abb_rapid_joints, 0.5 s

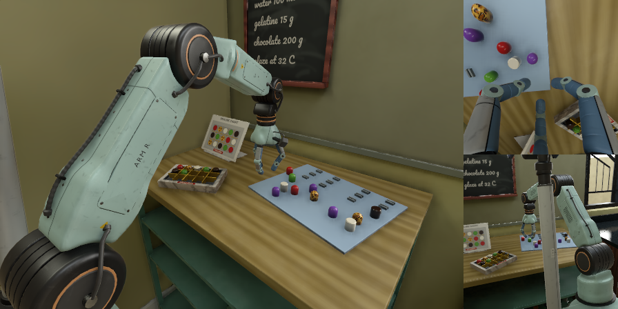R joints -10 27 76 -2 67 -122, 545 101 103, 0 0 -100, -68 74 0, 40, tips 0 -28 147, 25 14 147, -24 14 147. Torso joints 232. Base. Camera -34 -344 454, 64 67 -39, 71 -70 -3
MoveAbsJ [-10.5,27.1,76.1,-1.7,67.1,-121.5], vmax, fine, tool0;
g_MoveTo 39.9;
Set_thumb [0.0,-27.8,147.0];
Set_index [24.6,14.1,146.9];
Set_middle [-24.2,13.6,146.9];
Set_torso [232.4];
Set_base [0.0,0.0,0.0];

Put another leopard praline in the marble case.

MoveAbsJ [1.0,34.7,63.9,0.1,71.4,-133.5], vmax, fine, tool0;
g_MoveTo 40.1;
Set_thumb [0.0,-27.9,147.0];
Set_index [25.0,13.9,146.9];
Set_middle [-24.3,13.7,146.8];
